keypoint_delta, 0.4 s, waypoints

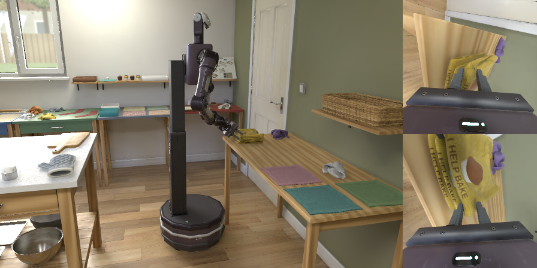R 285 607 2125, 76 59 28, 62 -79 -1, 30. L 253 607 2275, 80 59 7, 56 -79 26, 30. Base. Camera 676, 0 27 96, 100 0 0

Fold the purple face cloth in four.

R476466493482516498489522500 L476467495488522494480515493 B500500500
